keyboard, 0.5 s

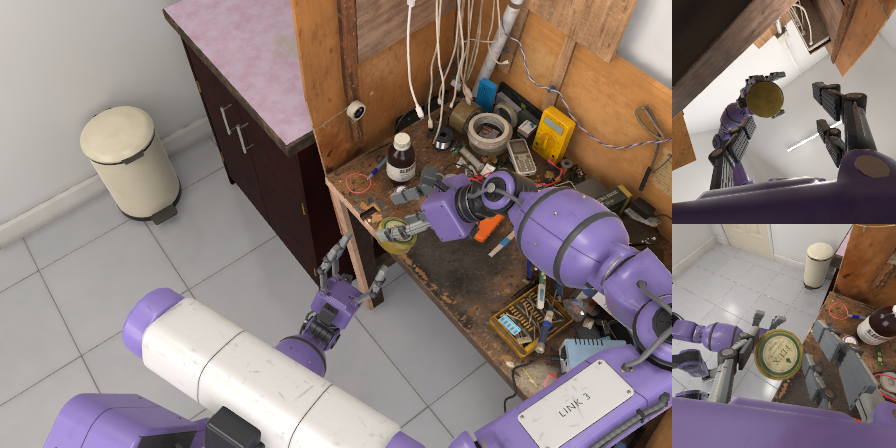R 57 960 633, -68 68 27, 53 21 82, 71. L -15 1068 614, 38 -89 25, -82 -20 54, 88. Camera 1107, -5 83 55, 100 6 0

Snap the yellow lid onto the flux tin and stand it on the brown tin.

R> d93 s24 k2 e19 l6 x26 L> a6 f12 s4
